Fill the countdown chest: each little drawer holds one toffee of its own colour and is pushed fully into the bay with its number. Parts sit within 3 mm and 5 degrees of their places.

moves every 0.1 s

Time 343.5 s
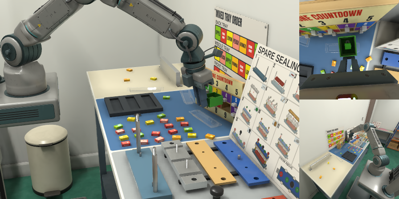C521 R541625551519598511548500412013e453530565

R502500501500500500500
R500500500
hold
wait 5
R501508501
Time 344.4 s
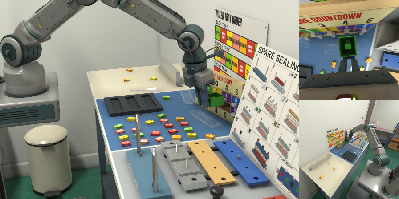C521 R543625551519598510548500412013e454530565

R502517501
R504522502
R506519503500501501500
R509512505
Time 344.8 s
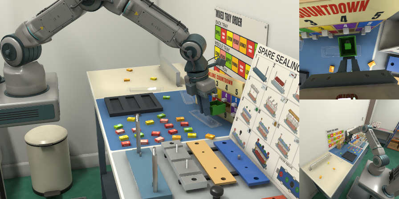C521 R544632552519598511547500412013e457535564

R510505506
R507501504
hold
hold
hold
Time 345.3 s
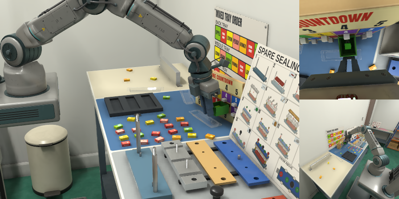C521 R547634554519598510547500412013e459537566

R500499500
R501499500
R503500501
R504501502
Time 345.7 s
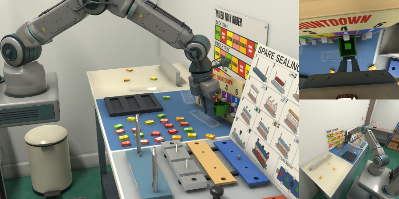C521 R548634554519598510547501412013e460538566

R505500503
R505499502
R505499502500500499500
hold
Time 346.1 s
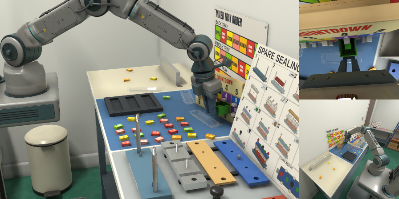C521 R549634555519598510547500412013e461539566

hold
hold
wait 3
R504500502
R508500505
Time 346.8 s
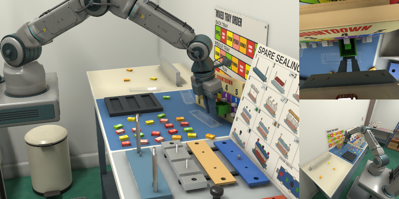C521 R550634555519598510547500412013e461539567

R511501506
R510501505
R508500504
R507500503
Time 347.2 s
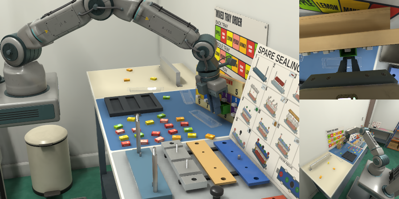C521 R554634557519598510547500412013e463543568

R505500503
R503500502500500500510
R502500501500500500509
hold
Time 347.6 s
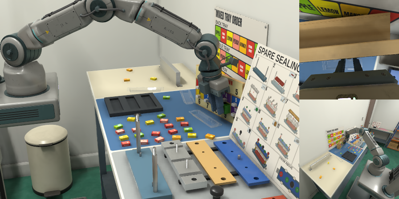C521 R555634558519598510547500412022e464544569

R500500500
R499500500500500499500
R498500499503499494500
R497500499505499490500
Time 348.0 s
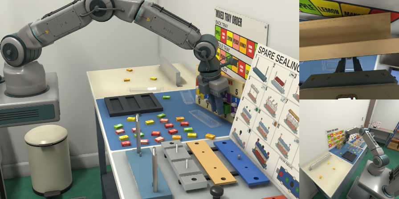C521 R555634558522597512547500412022e463543567

R497500498507500487500
R500500500507500487500
R502501501504500491500
R503500502
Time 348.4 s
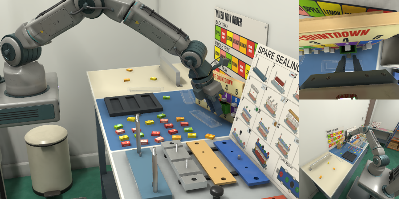C521 R555634558537591520548500412022e457539559

R504500503
R504500502
R504500501
R504500502
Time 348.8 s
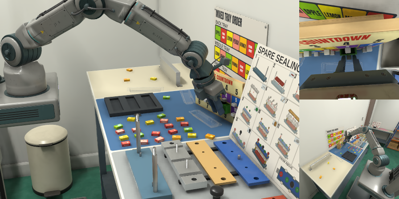C521 R556634559537591520548500412022e458540560

R504500503
R504500502
R504500502
R504500502
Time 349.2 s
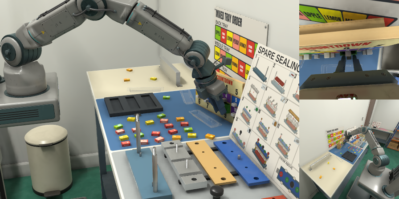C521 R558634560537591520548500412022e459541561

R504500503
R504500502
R504500502
R503500501
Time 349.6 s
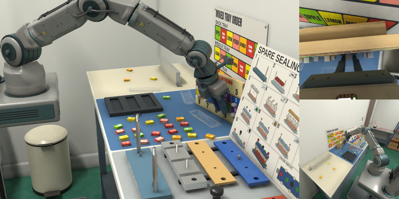C521 R560635561537591520548500412022e460542562

R502499501
hold
R500500500
hold
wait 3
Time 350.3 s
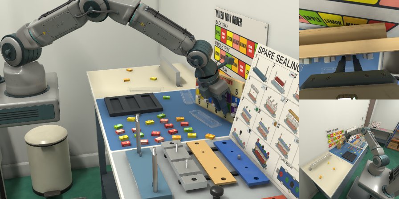C521 R560634561537591520548500412022e460542562

R494500497
R487500493
R479499489
R475497487
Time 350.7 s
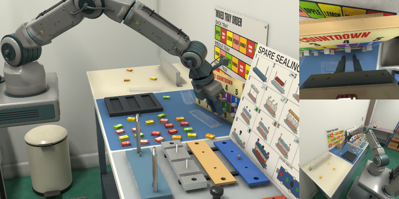C521 R554634558537591520548500412022e457539560

R475489487
R477478488
R478464490
R479456490500500501540
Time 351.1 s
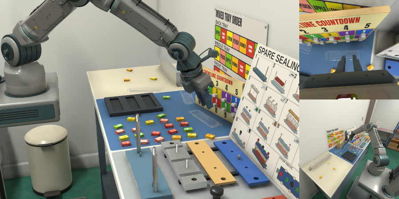C521 R545624553538591520548500412022e449529557

R482455491500500501540
R485461492501500500540
R488470493501500500540
R491478495500500500533
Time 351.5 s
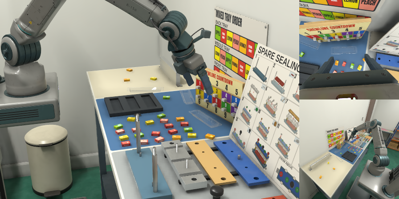C521 R539610549538590520547500412097e440520558

R496489498
R499496500
hold
hold
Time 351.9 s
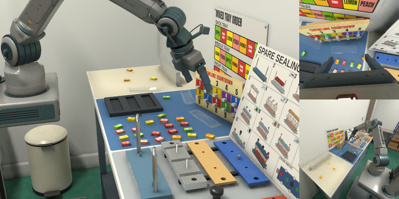C521 R538607549537591520547500412101e438518558

hold
hold
hold
hold
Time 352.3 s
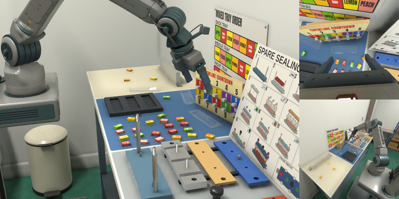C521 R538607549537591520547500412101e438518558

hold
hold
hold
hold
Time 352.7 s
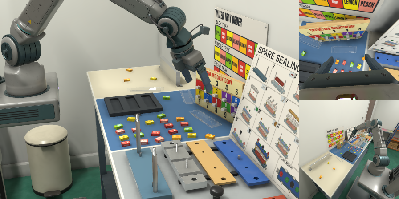C521 R538607549537591520547500412101e438518558

done
